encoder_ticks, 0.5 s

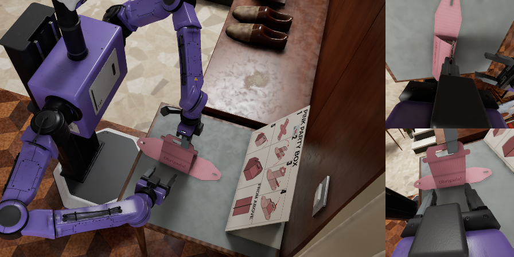R joints 92 87 73 121 -19 -57 -67, 416 -193 847, 8 88 -47, 100 -9 0, 70. L joints 130 5 55 94 -23 -62 72, 452 -67 874, -1 -22 -98, -10 -97 22, 3. Torso joints 614. Base. Camera 632 -706 2052, -13 51 -85, 94 32 5
3094,3039,2883,3420,1834,1394,1285,70,3532,2110,2669,3117,1785,1340,2873,3,614,0,0,2048

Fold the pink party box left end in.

3093,3037,2882,3418,1835,1395,1283,70,3479,2219,2683,3178,1756,1454,2780,0,615,0,0,2048
